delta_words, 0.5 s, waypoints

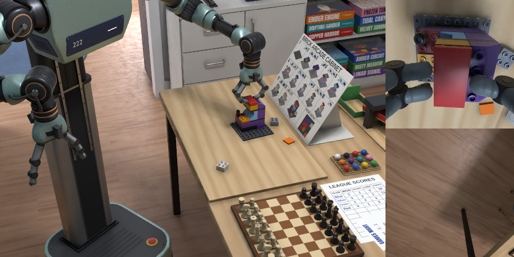R -375 782 1063, 0 100 0, 64 0 77, 126, tips 0 -75 146, 12 74 147, -12 74 147. L 184 976 1704, -1 100 0, 94 1 34, 33, tips 0 27 129, 12 -23 130, -12 -23 130. Base. Camera 1107, -2 54 84, 100 3 0

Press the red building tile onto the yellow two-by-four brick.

R right 0 L right 1 up 8 tipaway 0 close 1t500499500i500500500m500500500 B500500500
